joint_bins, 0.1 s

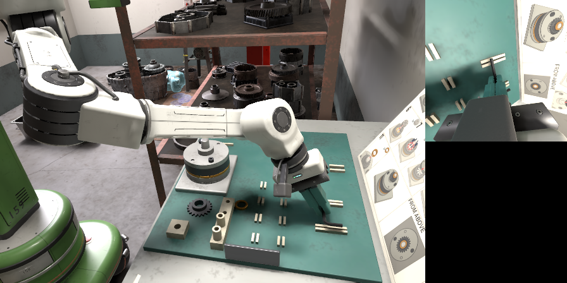R joints 56 85 -111 96 55 -50 -33, 976 -143 42, 50 -1 -87, 87 -2 50, 5. Torso joints 355. Base. Camera 893 -651 507, -22 83 -52, 97 21 -8

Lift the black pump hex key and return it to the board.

127 139 132 133 147 119 124 0 128 128 128 128
